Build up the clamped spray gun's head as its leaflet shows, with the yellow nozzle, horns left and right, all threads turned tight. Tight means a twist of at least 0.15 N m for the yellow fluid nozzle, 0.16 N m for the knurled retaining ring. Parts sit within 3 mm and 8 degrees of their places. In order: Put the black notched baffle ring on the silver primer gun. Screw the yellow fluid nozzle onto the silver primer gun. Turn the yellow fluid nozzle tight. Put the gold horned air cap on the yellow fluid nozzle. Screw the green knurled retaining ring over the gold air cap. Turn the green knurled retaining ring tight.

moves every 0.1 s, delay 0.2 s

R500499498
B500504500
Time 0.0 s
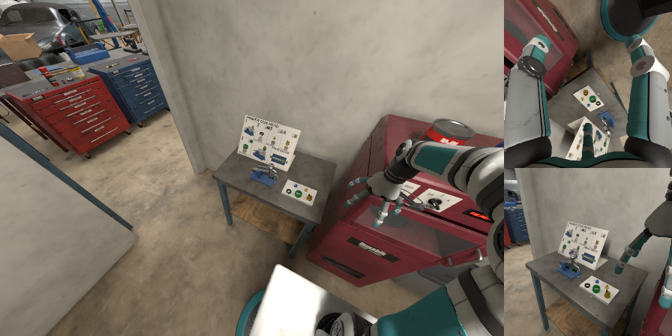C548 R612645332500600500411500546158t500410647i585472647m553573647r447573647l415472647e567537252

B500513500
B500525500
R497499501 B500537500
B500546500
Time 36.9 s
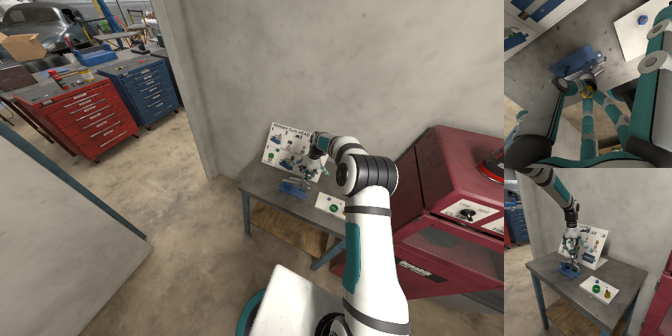C548 R577687399500600500460500408015t500483647i610464632m509512646r491512647l391465633e565579308

R501499498500552500500i494502504m496495497r503493496l505502504
R501499498500553500500t500508496i495502504r504492496l506502504
R500499498500553500500i496502503m495494496r504491495l506502504
R500498498500553500500t500509496i494502504
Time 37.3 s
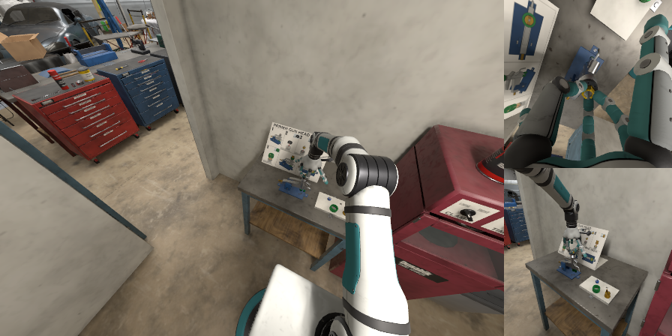C548 R577687400500600500416500445015t500484646i604466637m509512647r492513647l396466637e565579308

R501498498500554500500i497501502l505501503
R501499498500554500500i498501501l505501503
R501499498500553500500i498501501r505491495
R501498498501553500500
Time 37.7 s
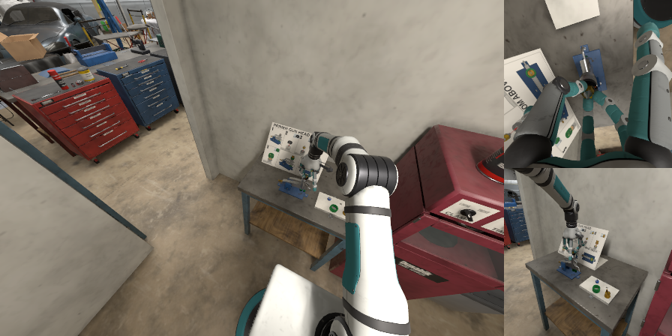C548 R577687399500600500402500522015t500484647i598468641m509512646r491512647l402468641e565579308

R500498499501553500500i497501502l502501501
R500498499500553501500i496501502
R501499499500553501500
R501499498500553500500i498500501r504491495l502501501
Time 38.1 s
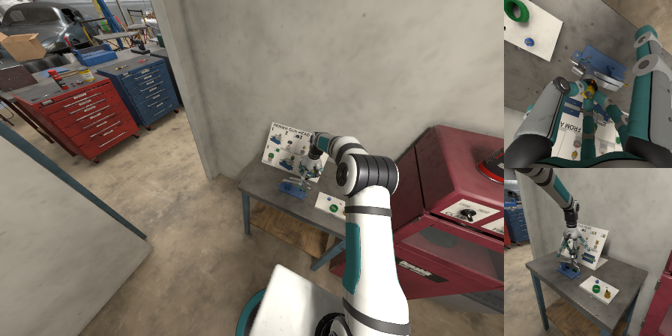C548 R577687399500600500456500590015t500484647i596469642m509513647r492512647l406469643e565579308

R500498498500554500500t500509495i498500501m494494496
R500498498500554500500
R501498498501553500500
R501498499501553500500
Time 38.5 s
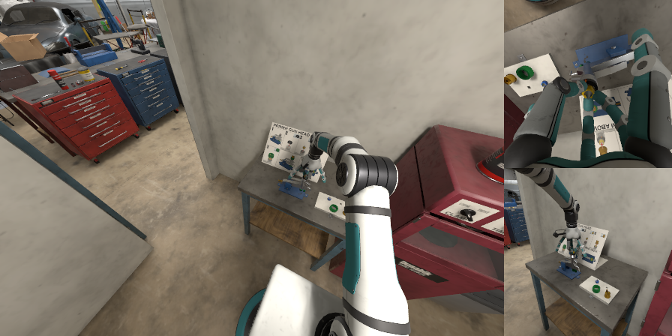C548 R577687399500600500534500594015t500484647i592470644m509513647r492512647l408470644e565579308

R501498499500553500500
R501498499500553500500
R500498498501553500500
R500498498501554500500
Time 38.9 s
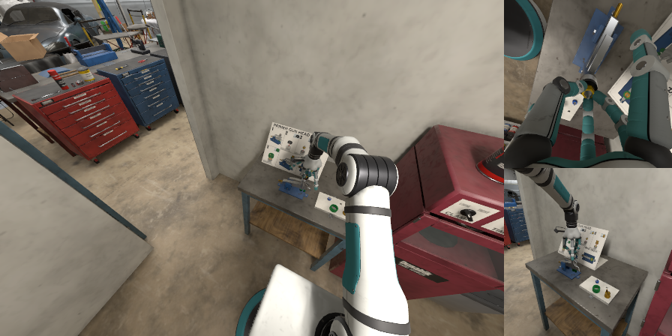C548 R577687400500600500591500541015t500484647i592470644m509512646r491512647l408470644e565579308

R501498498500554500500
R501498499500553500500
R501498499500553500500
R501498498501553500500
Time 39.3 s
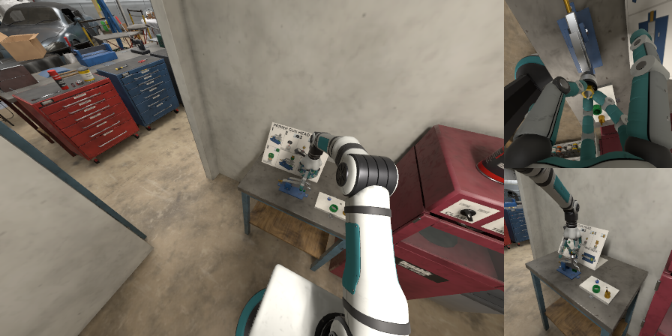C548 R577687399500600500596500473015t500484647i592470644m509512647r491512647l408470644e565579308

R500498498501553500500
R500498498500551500500t500507496m497496497r503494496l501500500
R501498499500539500500t500502499m499499499r501498499
R501498499500524500500t500499500m500501500r500501500l499500500
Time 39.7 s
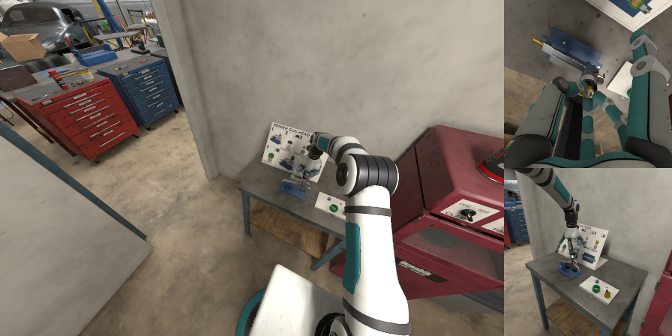C548 R577687399500600500539500408015t500484647i592470644m509512646r491512647l408470644e565579308

R500498498500504500500l499500500
R500499498500486500500t500499500m500501500r499500500
R500499498500468500500m501501500r499500500
R500499498500454500500t500497500m502502500r498502500
